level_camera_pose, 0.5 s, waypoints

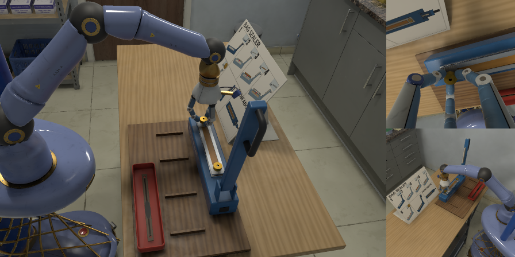R 82 710 809, -1 100 0, -57 0 -82, 21, tips 0 -19 146, 15 9 146, -17 9 146. Base. Camera 818, 4 68 73, 100 -7 0
R521677452499600500443500418021t500500500i500500500m500500500 B500500500

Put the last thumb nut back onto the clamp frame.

R520678452499600500508500400028t500496500i503502500m497501500
